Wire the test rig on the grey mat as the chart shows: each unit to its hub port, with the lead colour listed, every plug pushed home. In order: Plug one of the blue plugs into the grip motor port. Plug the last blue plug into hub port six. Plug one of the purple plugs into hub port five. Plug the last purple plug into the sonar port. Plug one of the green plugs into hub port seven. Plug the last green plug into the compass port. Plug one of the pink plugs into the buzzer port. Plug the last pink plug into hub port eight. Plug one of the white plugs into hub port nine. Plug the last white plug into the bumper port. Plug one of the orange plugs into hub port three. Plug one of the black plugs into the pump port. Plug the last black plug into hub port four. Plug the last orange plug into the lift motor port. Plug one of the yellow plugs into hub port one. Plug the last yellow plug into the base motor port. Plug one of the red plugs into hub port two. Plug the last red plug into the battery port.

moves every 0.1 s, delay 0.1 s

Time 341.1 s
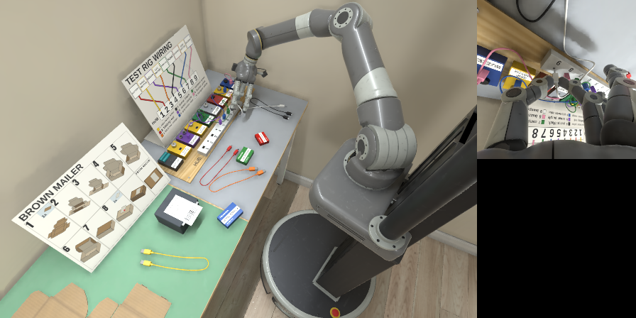C555 R499727500467593485514489402005t500483675i530595676m500512678r470595676e587615453

R500506500
R500506500
hold
hold
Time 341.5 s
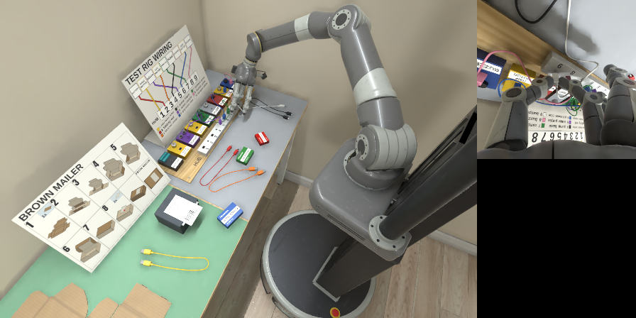C555 R499729500467593485514489402005t500484675i530595676m500512678r470595676e586616454

R500501500
hold
hold
R500504500
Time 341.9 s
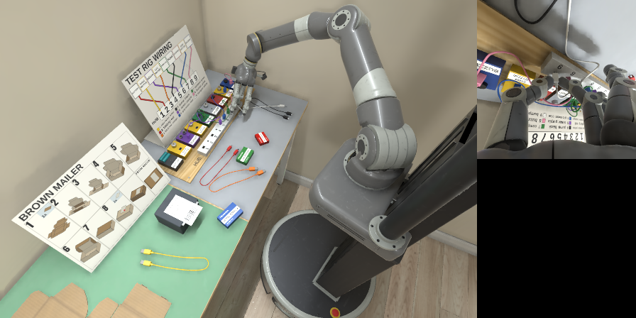C555 R499729500467593485514490402005t500484675i530595676m500512678r470595676e586616454

R500507500
R500509500
R500511500
R500509500
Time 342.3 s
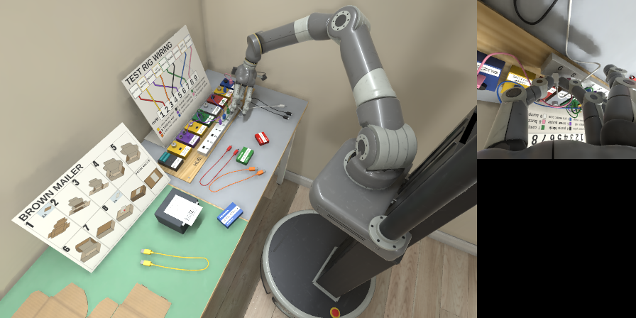C555 R499731500467593485514490402005t500484675i530595676m500512678r470595676e586617454

hold
hold
R500503500
R500500500m500465480
R500500500t500515493i500507496m500474486r500507497
